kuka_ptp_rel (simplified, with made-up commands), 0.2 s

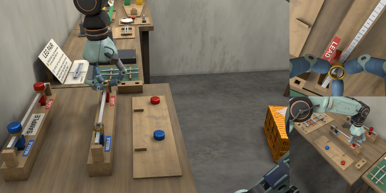R joints 23 43 64 4 66 -13, 555 -243 93, -3 1 -100, 98 -21 -3, 23, tips 0 -20 132, 16 9 131, -16 9 131. Torso joints 218. Camera 617 491 477, -21 -84 -50, -97 26 -3

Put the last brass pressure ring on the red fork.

PTP_REL {A1 -0.03, A2 0.26, A3 0.17, A4 0.01, A5 -0.42, A6 0.00}
GRIP(8.0)
